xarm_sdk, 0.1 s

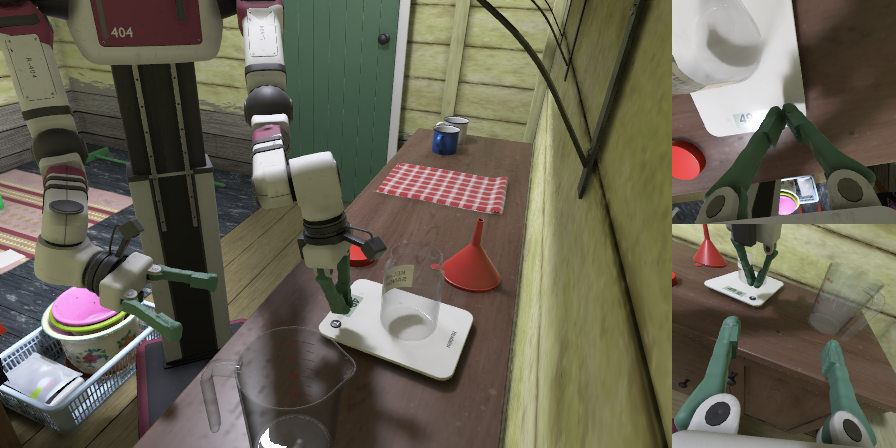R 509 -15 87, 54 80 -24, 83 -56 0, 100. L 558 202 64, 15 15 -98, 70 -71 0, 0. Camera 1075 -31 518, -81 34 -48, 38 92 2
right.set_servo_cartesian([509.0, -15.3, 86.6, -179.3, -76.1, 55.2])
right.set_gripper_position(850)
left.set_servo_cartesian([558.1, 201.9, 64.1, -179.9, -12.2, 44.5])
left.set_gripper_position(0)

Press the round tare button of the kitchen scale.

right.set_servo_cartesian([509.0, -15.2, 86.6, -179.3, -76.1, 55.2])
left.set_servo_cartesian([555.9, 200.9, 50.1, -179.9, -12.1, 44.6])
